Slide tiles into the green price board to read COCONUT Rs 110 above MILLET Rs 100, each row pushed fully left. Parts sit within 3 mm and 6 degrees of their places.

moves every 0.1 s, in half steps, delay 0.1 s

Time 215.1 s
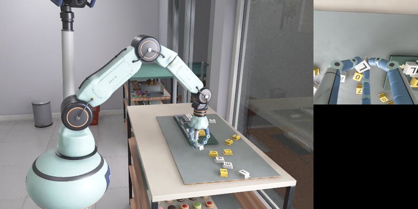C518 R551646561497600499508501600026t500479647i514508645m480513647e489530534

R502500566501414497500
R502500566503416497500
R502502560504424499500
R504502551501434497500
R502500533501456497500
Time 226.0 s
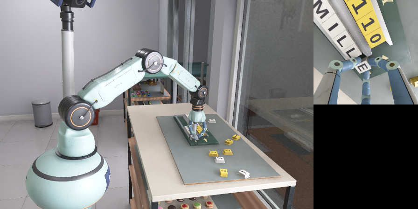C518 R554652593500600500564500423026t500478647i514508644m479513647e492545551

Rt500497500i503502500m497502500
Rt500495500i505503501m496502500
Rt500490500i510505502m492504500
Rt500493500i509505502m496501500
Ri507504502m499500500
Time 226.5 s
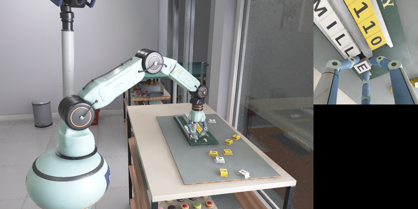C518 R554652593500600500564500423041t500470647i520512645m473517647e492545551

Ri504502501
hold
Rt500501500i502501500
hold
hold
R500492500
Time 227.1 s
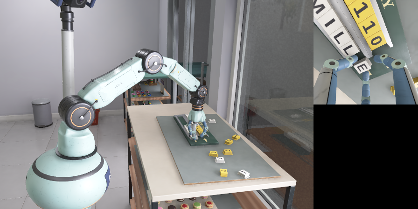C518 R554652593500600500564500423046t500469647i527515647m474516647e492545551

R500480500
R501468497500498500500
R505462490500492500500
R516470465499476503500
R529480438498458507500
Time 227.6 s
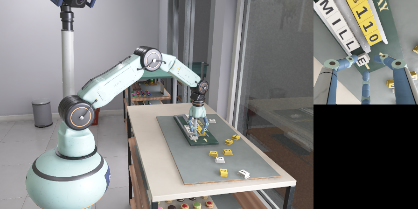C518 R556644590499600499571500429046t500470647i527515647m474516647e491542549

R541488412499442509500
R551488396499430511500
R554490386501422510500
R554494386504422507500
R554498385506422505500
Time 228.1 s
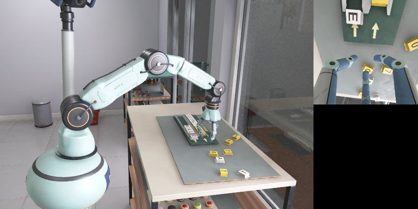C518 R571641559492600498600508494046t500470647i527515647m474516647e499545535

R553502387508422504500
R554508386507420502500
R556514384508420500500
R553518389507420496500
R551520390506420494500
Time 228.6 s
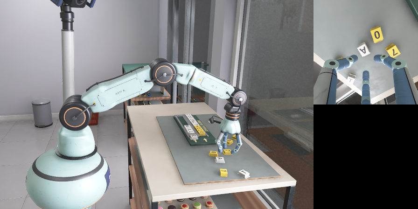C518 R586644528493600499576505564046t500470647i527515647m474516647e508553519

R544520400504428492500
R538520413503438489500
R526512444501458491500
R514506471500478494500
R506502492499492496500
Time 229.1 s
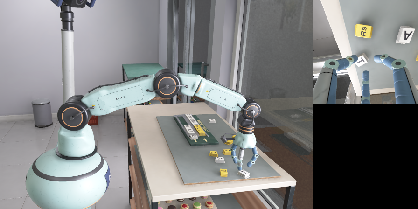C518 R594648511500600501545500589046t500470647i527515647m474516647e511560509

hold
hold
R500500500
R500502500
R500514500
R500526500
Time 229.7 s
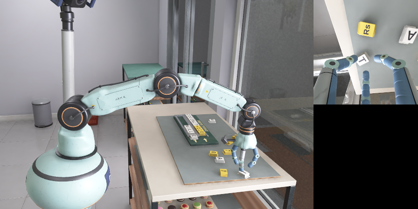C518 R594649511500600500544500590046t500470647i527515647m474516647e511560509

R500532500
R499530498500498500500t500507500i495497500m505496500
R499520498t500513500i490494500m511493500
R500508500t500513500i490494500m511493500
Rt500510500i489494500m509495500
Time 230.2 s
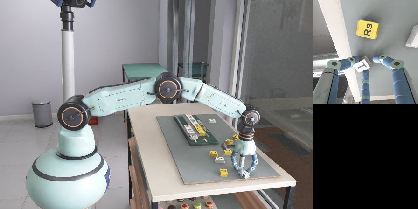C518 R594655511500600500543500590030t500478648i519511647m479513648e512563509

Rt500504498i498499499m504497498
R499504503t500507496i497499497m508494495
hold
Rt500506497m507493496
Rm506492497
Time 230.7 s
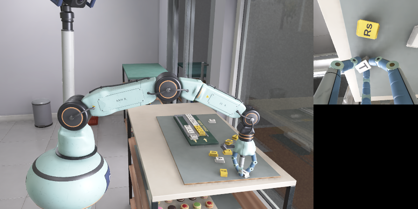C518 R594655511500600500543500590025t500479647i514508644m481514647e512563509

R500494500
R500486500
R501474502500502500500
R496466508501506502500
R487470525499522504500
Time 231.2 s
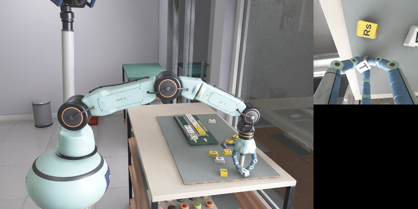C518 R594651511500600500545500590025t500479647i514508644m481514647e511560510

R476484545498540507500
R465490570496560508500
R456492587496574508500
R450492595495580506500m505491497
R448492596494582502500
